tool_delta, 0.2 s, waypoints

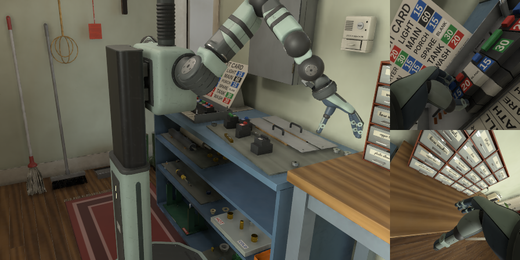R 407 318 897, 0 100 0, 98 0 -21, 81, tips 13 -10 103, 18 89 104, 3 90 105, -11 90 102. L -1 506 1965, 0 100 1, -90 1 -43, 27, tips 11 -11 104, 12 -63 105, 6 -38 52, -9 -36 46. Base. Camera 566, 0 33 94, 100 -1 0

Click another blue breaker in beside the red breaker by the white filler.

R500500500500500500500 L501501500500500500499t500499500i500499500m500500501r500500500 B500500500
